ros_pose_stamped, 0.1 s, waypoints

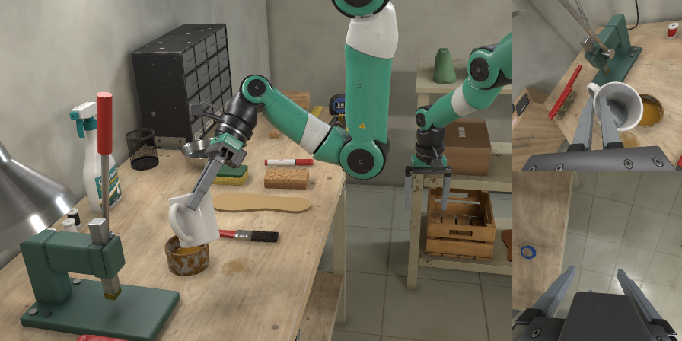R 335 24 824, 0 0 -100, 0 -100 0, 80. L -119 506 1076, -65 42 -64, 75 52 -42, 11. Base. Camera -978 226 1558, 89 16 -43, 15 -99 -7
right_pose: {position: {x: 0.3347, y: 0.0241, z: 0.8239}, orientation: {x: -1.000, y: 0.000, z: 0.000, w: 0.000}}
right_gripper: {position: 0.0800}
left_pose: {position: {x: -0.1189, y: 0.5060, z: 1.0764}, orientation: {x: -0.492, y: -0.759, z: -0.002, w: 0.427}}
left_gripper: {position: 0.0107}
base: {forward: 0.0000, left: 0.0000, turn_left: 0.000}

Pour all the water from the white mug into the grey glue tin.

right_pose: {position: {x: 0.3348, y: 0.0245, z: 0.8239}, orientation: {x: -1.000, y: 0.000, z: 0.000, w: 0.000}}
left_pose: {position: {x: -0.1347, y: 0.5022, z: 1.0717}, orientation: {x: -0.495, y: -0.738, z: 0.070, w: 0.453}}
left_gripper: {position: 0.0000}
base: {forward: -0.0001, left: -0.0001, turn_left: 0.000}
